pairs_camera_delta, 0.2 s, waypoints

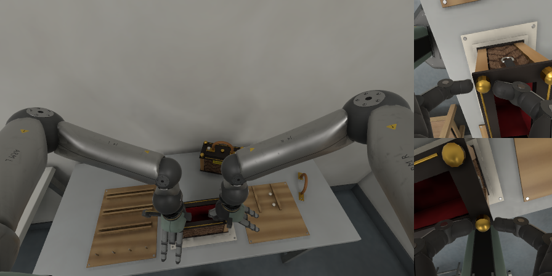R 73 294 681, 0 66 75, 99 8 -8, 23, tips 0 -21 129, 23 102 130, 0 19 130, -23 102 130. L -101 311 666, 0 66 75, 12 -74 66, 22, tips 0 21 129, 23 -99 132, 0 -19 130, -23 -100 132. Base. Camera 828, 0 -66 -75

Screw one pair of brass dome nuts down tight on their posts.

R: position x=+0 y=+0 z=+0 rotation rx=+0.0 ry=+0.2 rz=+0.3 grip=+1 thumb thumb_x=+0 thumb_y=+0 thumb_z=-1 index index_x=+0 index_y=+0 index_z=+0 middle middle_x=+0 middle_y=+0 middle_z=+0 ring ring_x=+0 ring_y=+1 ring_z=-1 | L: position x=+0 y=+0 z=+0 rotation rx=+0.0 ry=+0.1 rz=+0.1 grip=-10 thumb thumb_x=+0 thumb_y=-4 thumb_z=+0 index index_x=+0 index_y=-2 index_z=-2 middle middle_x=+0 middle_y=+6 middle_z=+0 ring ring_x=+0 ring_y=-4 ring_z=-4 | base forward=+0 left=+0 turn_left=+0.0
